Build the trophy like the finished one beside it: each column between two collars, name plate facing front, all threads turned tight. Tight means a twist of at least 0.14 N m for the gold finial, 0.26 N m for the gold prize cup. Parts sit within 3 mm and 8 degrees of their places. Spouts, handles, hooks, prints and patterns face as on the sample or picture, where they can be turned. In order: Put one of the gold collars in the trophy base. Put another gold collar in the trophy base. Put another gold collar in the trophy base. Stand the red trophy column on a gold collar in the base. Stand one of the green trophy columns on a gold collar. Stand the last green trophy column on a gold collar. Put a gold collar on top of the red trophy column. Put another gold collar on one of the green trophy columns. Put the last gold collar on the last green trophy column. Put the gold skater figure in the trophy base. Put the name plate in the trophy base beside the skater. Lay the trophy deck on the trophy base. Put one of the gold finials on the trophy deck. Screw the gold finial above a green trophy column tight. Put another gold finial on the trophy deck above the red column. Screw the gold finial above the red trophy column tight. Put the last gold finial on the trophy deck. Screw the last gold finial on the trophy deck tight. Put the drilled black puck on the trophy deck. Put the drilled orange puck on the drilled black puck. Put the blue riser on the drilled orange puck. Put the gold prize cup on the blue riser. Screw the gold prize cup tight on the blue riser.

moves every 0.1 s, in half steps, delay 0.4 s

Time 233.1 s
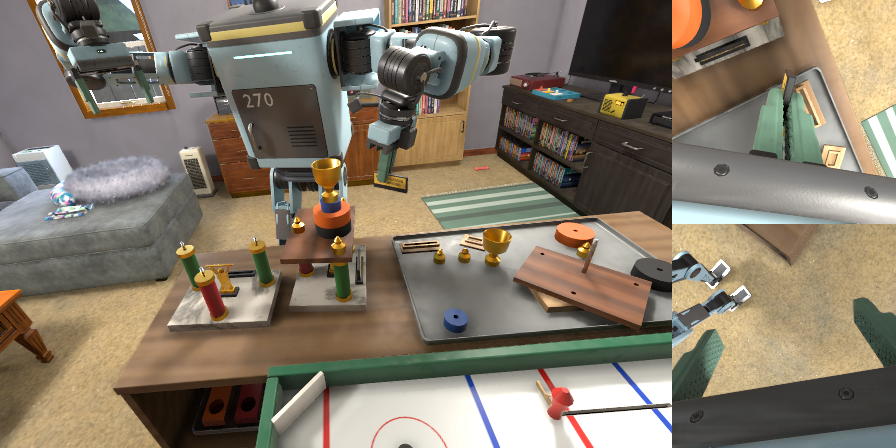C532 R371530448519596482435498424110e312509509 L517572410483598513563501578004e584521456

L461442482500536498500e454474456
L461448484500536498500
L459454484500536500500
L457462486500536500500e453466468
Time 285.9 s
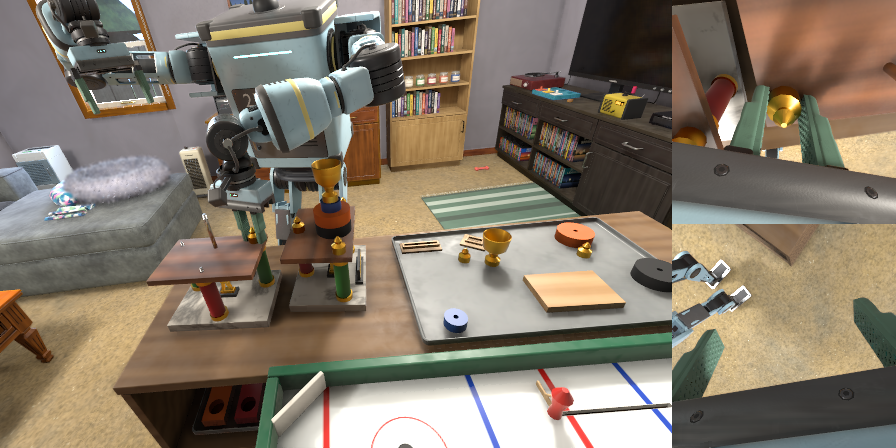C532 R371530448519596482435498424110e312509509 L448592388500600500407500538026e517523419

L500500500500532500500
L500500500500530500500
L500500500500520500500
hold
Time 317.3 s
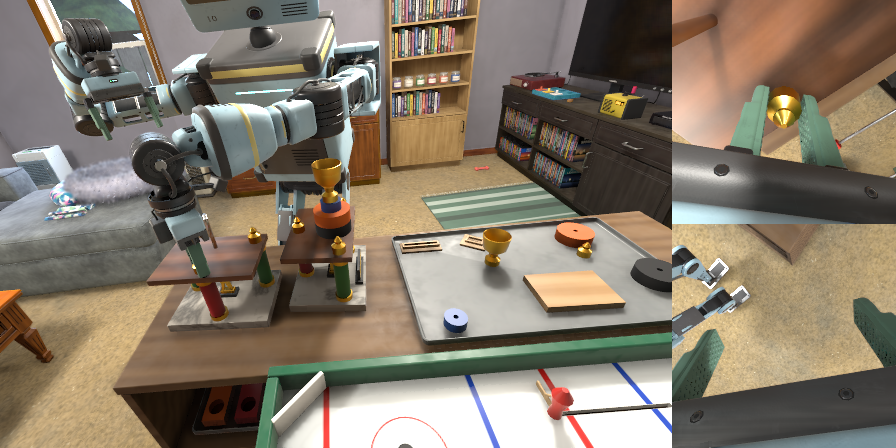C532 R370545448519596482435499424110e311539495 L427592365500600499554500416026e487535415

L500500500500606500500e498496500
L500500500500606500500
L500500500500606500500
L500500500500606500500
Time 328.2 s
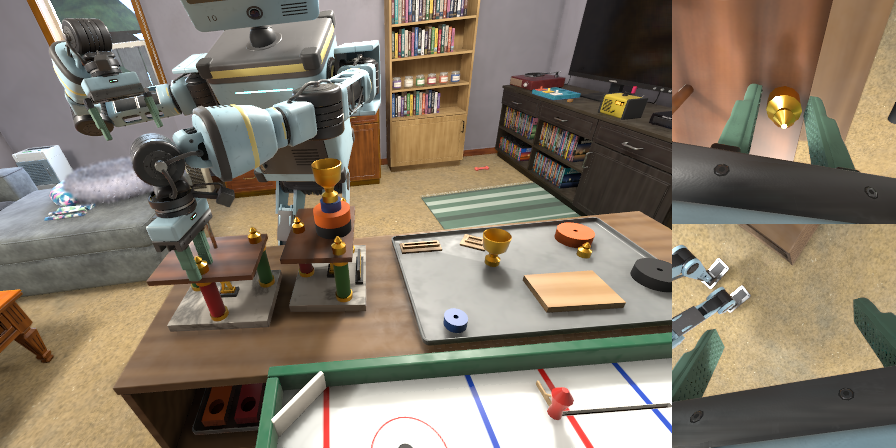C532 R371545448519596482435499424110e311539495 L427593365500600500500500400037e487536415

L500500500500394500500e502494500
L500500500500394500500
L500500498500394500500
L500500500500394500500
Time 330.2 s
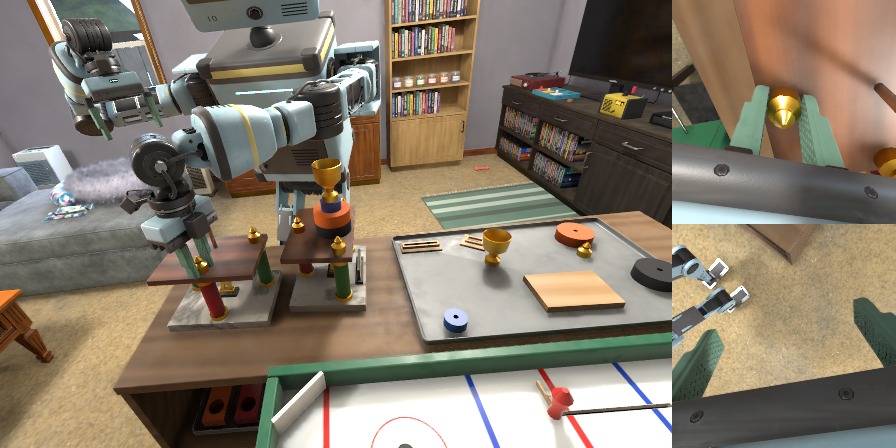C532 R371545448519596482435499424110e311539495 L427592365500600500539500592026e486536415

L500500500500572500500
L500500500500594500500
L500500500500604500500
L500500500500606500500
L500500500500606500500e502496500
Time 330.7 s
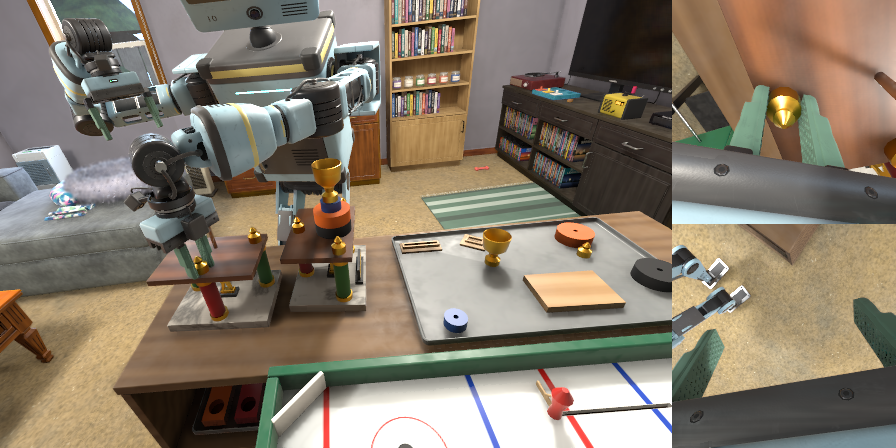C532 R370545448519596482435499424110e311539495 L427592365500600500554500584026e486535415

L500500500500606500500
L500500500500606500500
L500500500500606500500
L500500500500606500500e500496500
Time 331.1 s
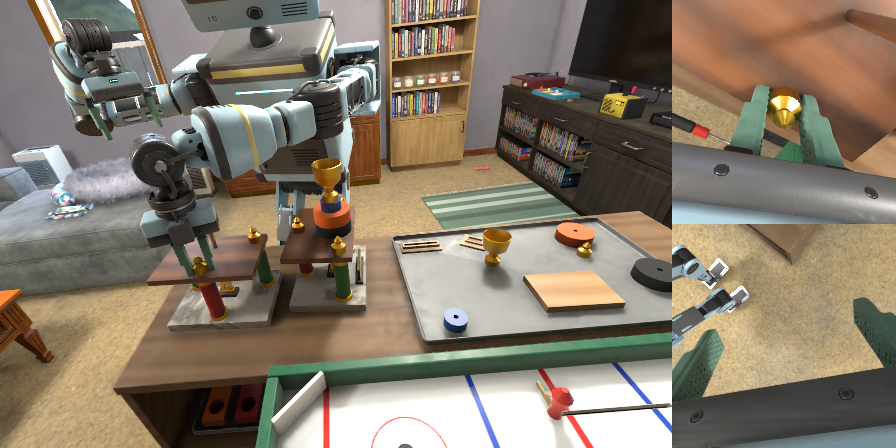C532 R371545448519596482435499424110e311539495 L427592366500600500596500527026e487536415

L500500500500606500500
L500500500500608500500
L500500500500606500500
L500500500500606500500
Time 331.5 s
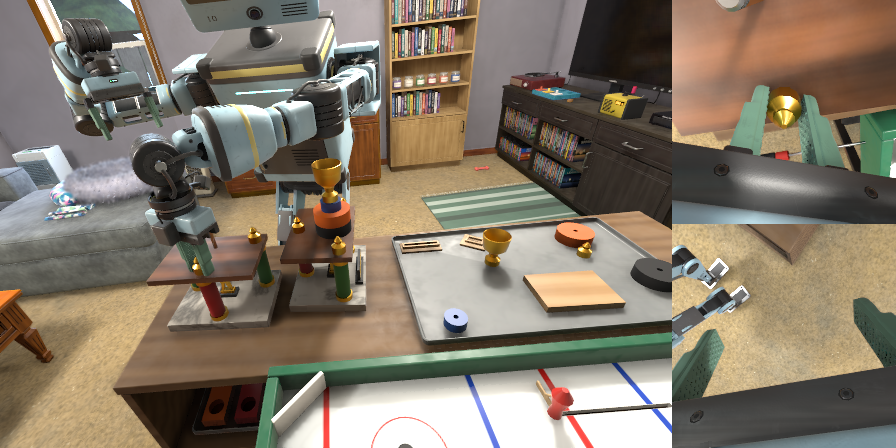C532 R370545448519596482435499424110e311539495 L427592366500600500587500451026e487536415

L500500500500606500500e496496498
L500500500500606500500
L500500500500606500500
L500500500500606500500
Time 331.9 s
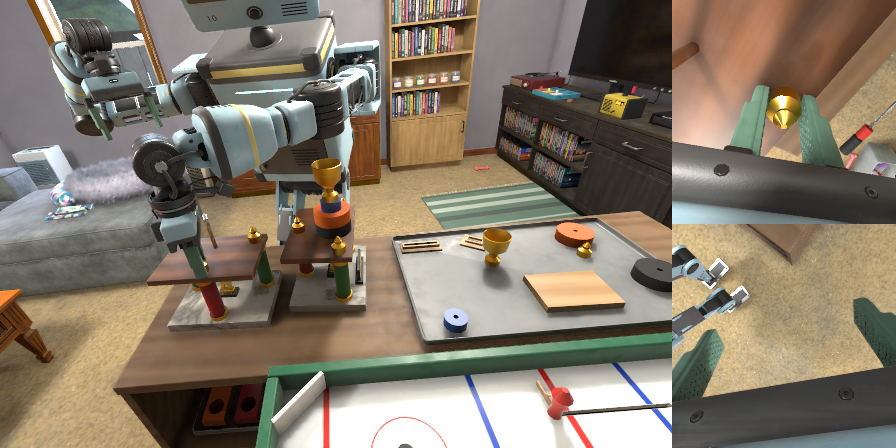C532 R371545448519596482435499424110e311539495 L427593365500600499527500404026e487536415

L500500500500608500500e496496500
L500500500500608500500
L500500500500606500500
L500500500500606500500
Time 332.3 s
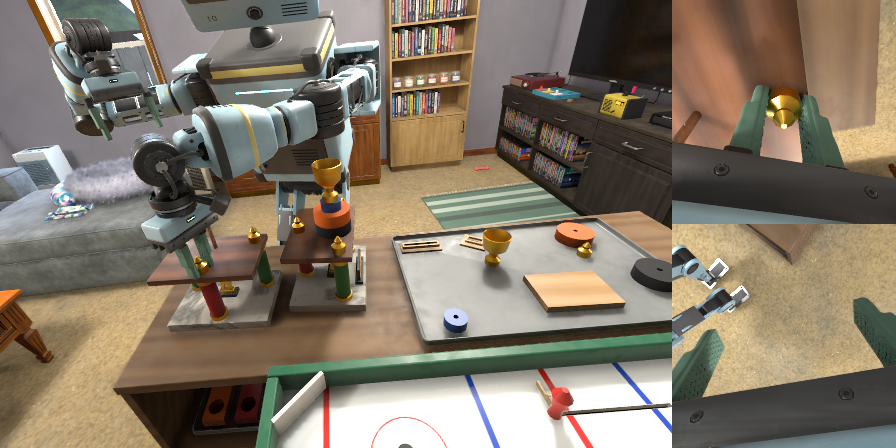C532 R370545448519596482435499424110e311539495 L427592365500600500451499413026e487536414

L500500500500606500500
L500500500500606500500e498496500
L500500500500602500500
L500500500500584500500
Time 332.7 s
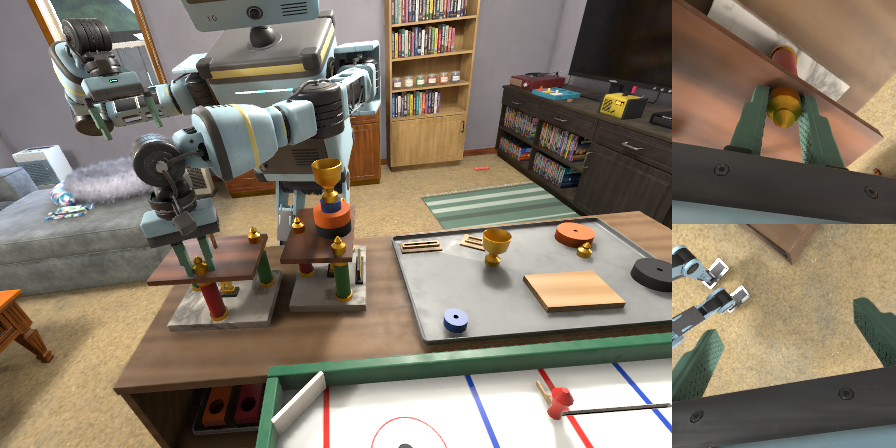C532 R370545448519596482435499424110e311539495 L427593365500600500404500473026e487536415

L500500500500562500500
L500500500500534500500
hold
hold
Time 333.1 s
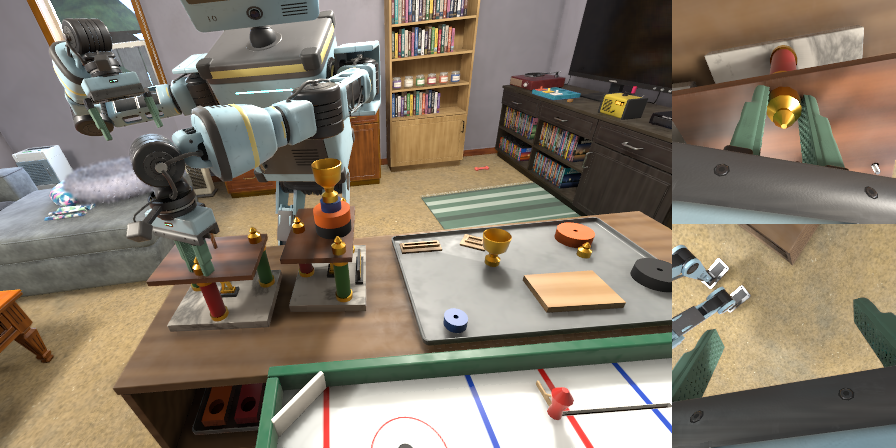C532 R370545448519596482435499424110e311539495 L427593365500600500412500548026e487536415

L500500500500500500511
hold
hold
hold
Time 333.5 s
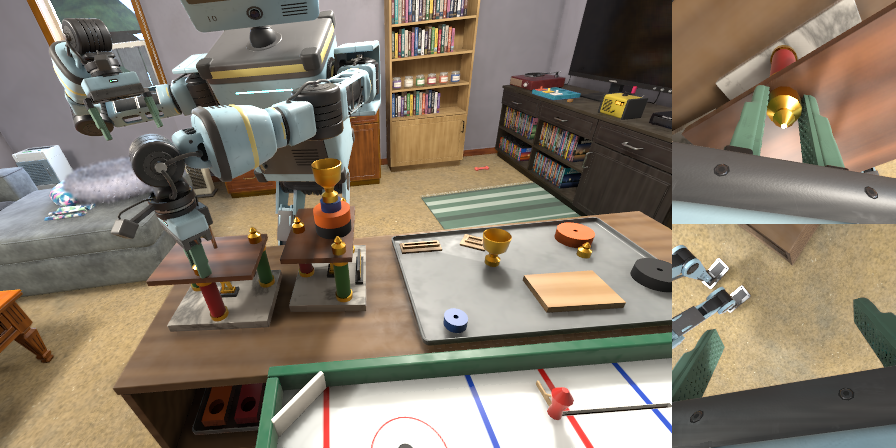C532 R370545448519596482435499424110e311539495 L427593365500600500430500571026e486536415

L500500500500496500500
L500500500500478500500
L500500500500456500500
L500502500500428500500e502494500
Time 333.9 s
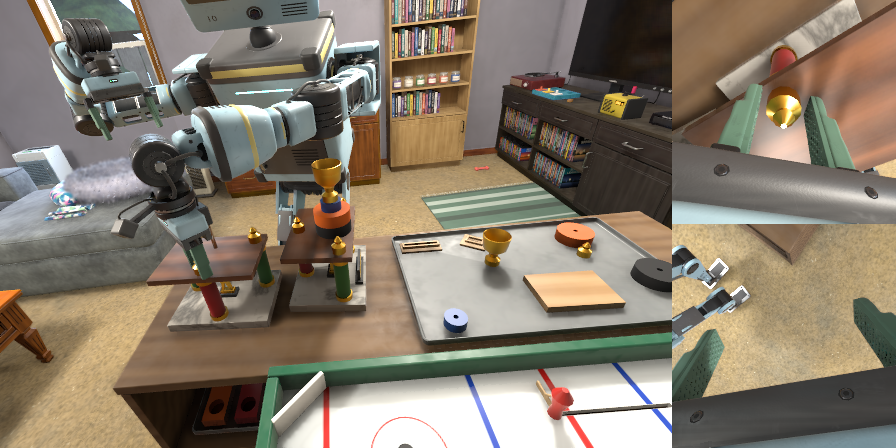C532 R370545448519596482435499424110e311539495 L427593365500600500430500572037e486536415

L500500500500406500500
L500500500500396500500
L500500500500394500500
L500502500500394500500
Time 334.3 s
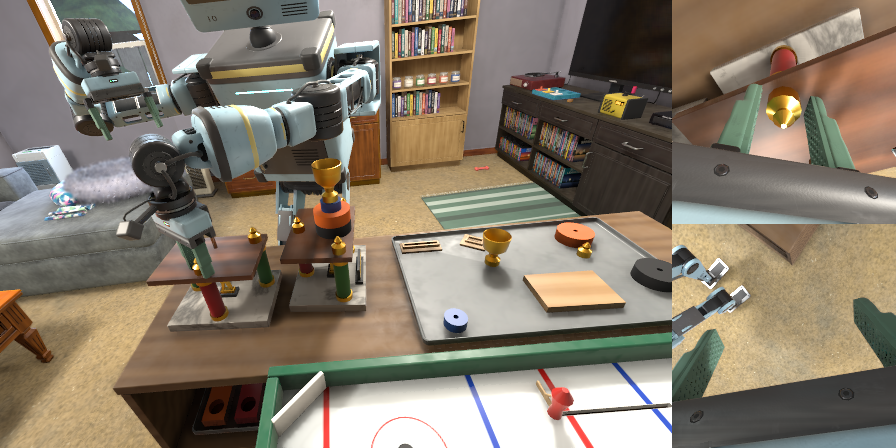C532 R370545448519596482435499424110e311539495 L427593365500600500416500554037e486536415

L500500500500394500500e500496500
L500500502500392500500
L500500500500392500500
L500502500500394500500
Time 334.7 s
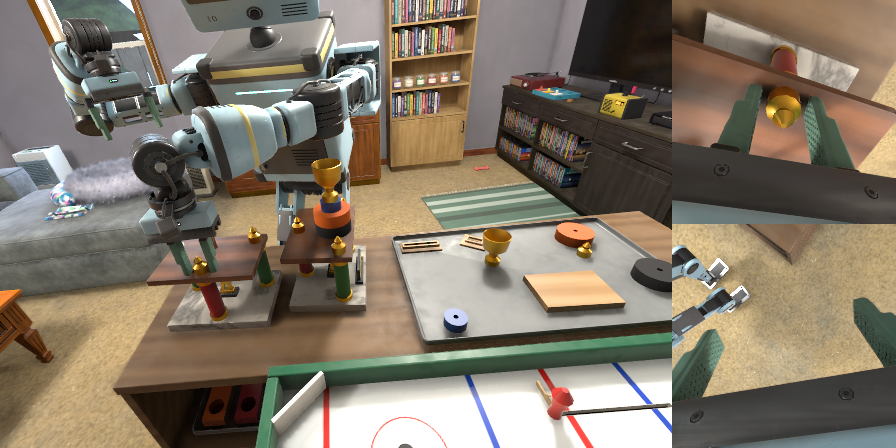C532 R370545448519596482435499424110e311539495 L427593365500600500402500480037e487536415

L500500500500396500500e498496500
L500500502500394500500
L500500500500394500500
L500502500500394500500
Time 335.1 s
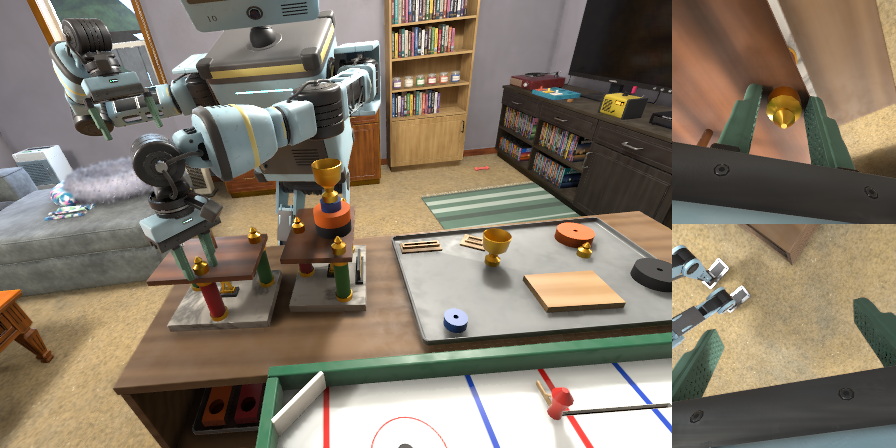C532 R371545448519596482435499424110e311539495 L427593365500600500445500416037e487536415

L500502500500394500500e498498500
L500502500500394500500
L498500498500394500500
L498502500500394500500
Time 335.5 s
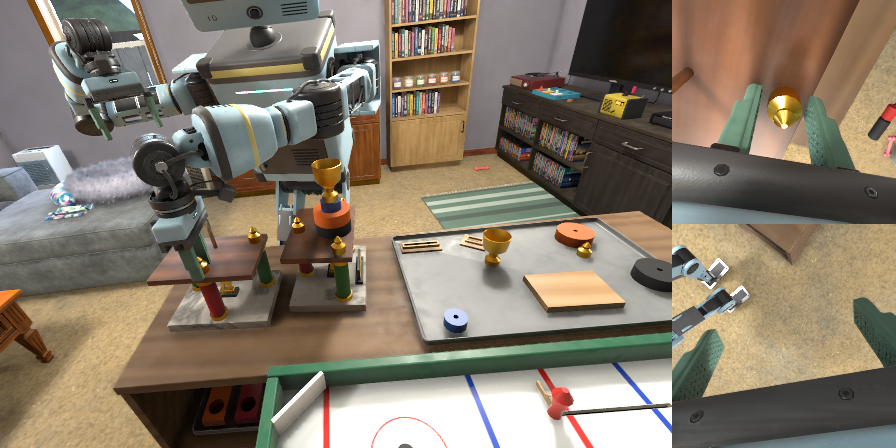C532 R370545448519596482435499424110e311539495 L427593365500600500520500402037e487536415

L500500500500392500500e502496498
L502500498500394500500
L500500498500394500500
L500502500500394500500
